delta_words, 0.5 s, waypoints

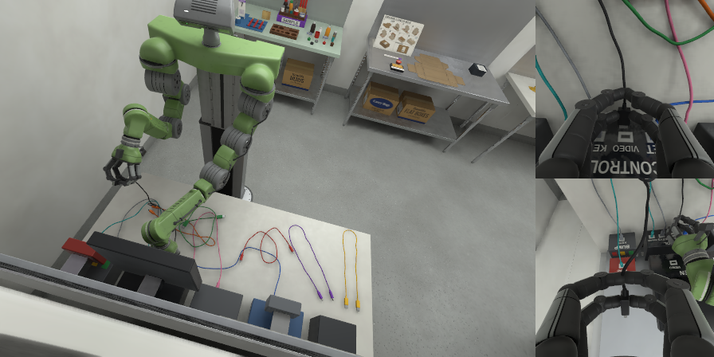R -434 813 502, -22 71 -67, 95 0 -31, 0, tips 18 -5 128, 18 5 129, -18 11 130, -18 -11 130. L -271 1077 319, -1 100 -6, 98 0 -22, 0, tips 19 4 146, 18 -5 146, -18 -15 145, -18 14 146. Base. Camera 1124, 11 81 58, 99 -14 0

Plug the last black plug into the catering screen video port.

R left 1 tipaway 0t501519485i500470472m500467472r500533471 L left 1 up 1 near 4 tipaway 0t500462470i500550449m500551459r500449457
